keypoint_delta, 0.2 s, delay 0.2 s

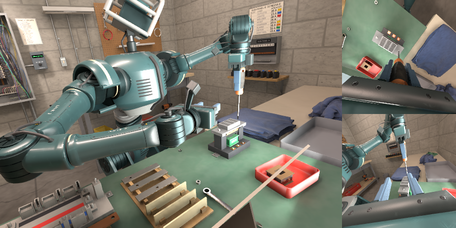R 97 180 556, 55 5 83, 83 0 -55, 44. L 240 161 710, 0 100 0, 56 0 83, 33. Base. Camera 401, -3 33 94, 99 10 0

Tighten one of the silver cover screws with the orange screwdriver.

R500500500 L501497503462501474534500524 B500500500
